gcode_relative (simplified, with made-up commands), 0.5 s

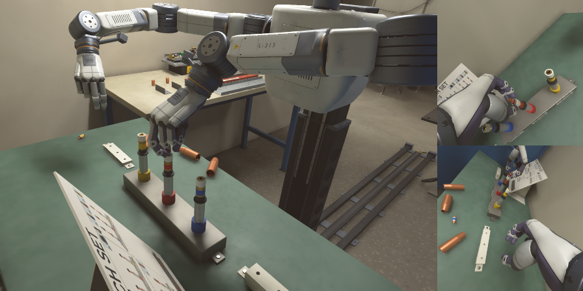R 584 -349 172, -1 0 -100, 34 94 0, 30, tips 15 24 124, 24 69 125, 6 69 125, -10 40 66, -21 39 59. L 575 12 184, 0 -1 -100, -99 13 0, 15, tips 15 -32 124, 24 -61 125, 6 -62 125, -10 -40 66, -21 -39 59. Base. Camera 879 488 502, -60 -64 -48, -75 66 7

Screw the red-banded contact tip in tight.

T1 G91 G1 X0.0 Y0.0 Z0.0 A0.0 B0.0 C0.0 S30.1
T2 G91 G1 X0.7 Y-1.4 Z0.2 A0.0 B-0.2 C56.6 S14.7
